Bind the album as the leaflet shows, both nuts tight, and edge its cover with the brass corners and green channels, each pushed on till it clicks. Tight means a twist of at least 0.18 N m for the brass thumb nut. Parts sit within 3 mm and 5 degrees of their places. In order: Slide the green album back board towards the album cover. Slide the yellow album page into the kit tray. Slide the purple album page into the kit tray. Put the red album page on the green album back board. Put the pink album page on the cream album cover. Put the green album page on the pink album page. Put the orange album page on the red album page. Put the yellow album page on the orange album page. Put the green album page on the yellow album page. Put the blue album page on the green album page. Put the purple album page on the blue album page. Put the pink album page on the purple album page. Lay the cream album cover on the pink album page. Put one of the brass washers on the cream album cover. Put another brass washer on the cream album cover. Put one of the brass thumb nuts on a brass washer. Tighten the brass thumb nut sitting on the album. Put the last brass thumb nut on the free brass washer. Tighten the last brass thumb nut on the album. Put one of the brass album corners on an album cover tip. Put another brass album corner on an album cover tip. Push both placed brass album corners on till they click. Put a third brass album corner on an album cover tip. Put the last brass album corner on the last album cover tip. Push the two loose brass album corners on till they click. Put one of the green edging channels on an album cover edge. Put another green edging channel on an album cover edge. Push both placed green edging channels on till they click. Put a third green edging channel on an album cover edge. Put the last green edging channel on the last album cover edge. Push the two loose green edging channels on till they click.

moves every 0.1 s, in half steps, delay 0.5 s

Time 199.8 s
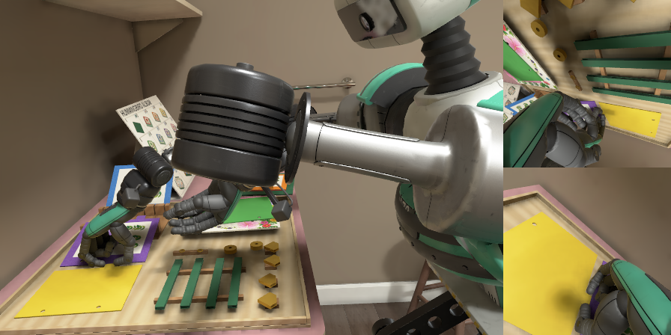C515 R424592435499600500400499499006t517531606i518561607m506543574r490540565l479539559e516538491 L462566425403517481500426433036t515479624i521427625m504427625r488427621l473425609e495513340

R502506501m500500497r500500497l500500498
R502504501 L498500499
R502492501509502499500m500500497r500501497l500501498 L492502500
R501478498519500500500e484478484 L484504499
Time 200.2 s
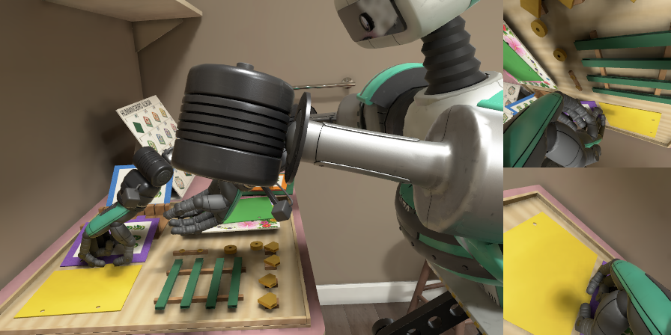C515 R424592435499600500400499499006t518531607i518561608m506544570r490540562l479540556e516538491 L462566425403517481500426433036t515479624i521427625m504427625r488427621l473425609e495513340

R500462494529500501500m500500497l500501498 L480504498
R501452490534500500500i505478485m500501498r499501499 L482502497500498500500
R502452488535500501500 L482504498
R500452487535500501500 L481504500
